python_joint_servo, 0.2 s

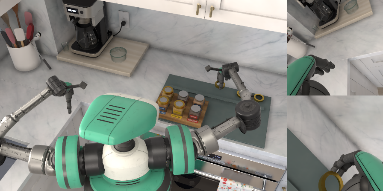R joints -44 108 41 77 92 -47 19, 572 -538 78, 0 0 -100, 97 -25 0, 47, tips 15 17 124, 24 79 125, 6 79 125, -10 40 60, -21 40 54. L joints 112 78 -71 135 85 -92 57, 392 228 222, 0 0 -100, -100 0 0, 96, tips 15 12 123, 21 -106 124, 4 -106 125, -13 -107 122, -28 -104 102. Torso joints 251. Base. Camera -659 -8 1258, 71 -7 -70, -11 -99 -2
right.servo_j([-0.762, 1.885, 0.723, 1.343, 1.614, -0.822, 0.327])
right.gripper.move(0.047)
right.move_thumb(0.015, 0.017, 0.124)
right.move_index(0.024, 0.079, 0.125)
right.move_middle(0.006, 0.079, 0.125)
right.move_ring(-0.010, 0.040, 0.060)
right.move_little(-0.021, 0.040, 0.054)
left.servo_j([1.950, 1.355, -1.234, 2.357, 1.488, -1.601, 0.989])
left.gripper.move(0.096)
left.move_thumb(0.015, 0.012, 0.123)
left.move_index(0.021, -0.106, 0.124)
left.move_middle(0.004, -0.106, 0.125)
left.move_ring(-0.013, -0.107, 0.122)
left.move_little(-0.028, -0.104, 0.102)
torso.move(0.251)
base.move(0.000, 0.000, 0.000)

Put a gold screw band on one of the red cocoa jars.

right.servo_j([-0.787, 1.852, 0.817, 1.320, 1.920, -0.881, -0.248])
right.gripper.move(0.033)
right.move_thumb(0.016, 0.024, 0.124)
right.move_index(0.023, 0.073, 0.125)
right.move_middle(0.006, 0.074, 0.124)
right.move_ring(-0.010, 0.041, 0.058)
right.move_little(-0.021, 0.040, 0.053)
left.servo_j([1.950, 1.354, -1.235, 2.356, 1.486, -1.600, 0.989])
